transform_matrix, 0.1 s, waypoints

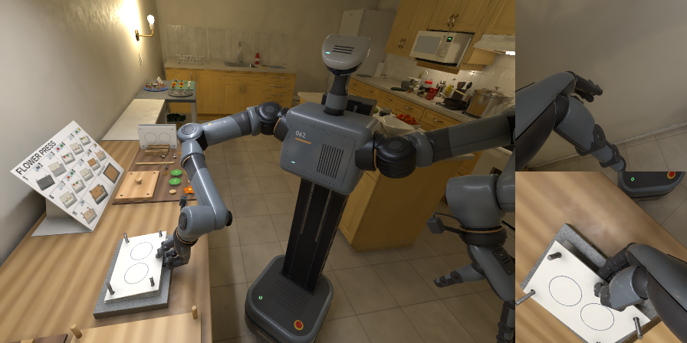R 594 -253 935, 58 -66 -47, -47 20 -86, 0, tips 21 52 118, 26 70 127, 6 67 126, -13 40 67. L 379 443 1116, -1 0 -100, -50 -87 1, 96, tips 17 13 122, 29 -106 123, 6 -107 125, -18 -107 121. Camera 839 223 1548, -72 -45 -53, -57 82 8
right matrix: -0.660 -0.472 0.584 0.594 -0.725 0.198 -0.660 -0.253 0.195 -0.859 -0.473 0.935; gripper: 0.000; thumb: 0.021 0.052 0.118; index: 0.026 0.070 0.127; middle: 0.006 0.067 0.126; ring: -0.013 0.040 0.067
left matrix: 0.865 -0.502 -0.009 0.379 -0.502 -0.865 -0.004 0.443 -0.006 0.008 -1.000 1.116; gripper: 0.096; thumb: 0.017 0.013 0.122; index: 0.029 -0.106 0.123; middle: 0.006 -0.107 0.125; ring: -0.018 -0.107 0.121

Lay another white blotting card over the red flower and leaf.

right matrix: -0.659 -0.517 0.546 0.592 -0.736 0.293 -0.610 -0.252 0.155 -0.804 -0.574 0.933; gripper: 0.015; thumb: 0.019 0.036 0.121; index: 0.026 0.072 0.126; middle: 0.006 0.071 0.125
left matrix: 0.861 -0.508 -0.007 0.379 -0.508 -0.861 -0.001 0.442 -0.006 0.004 -1.000 1.117
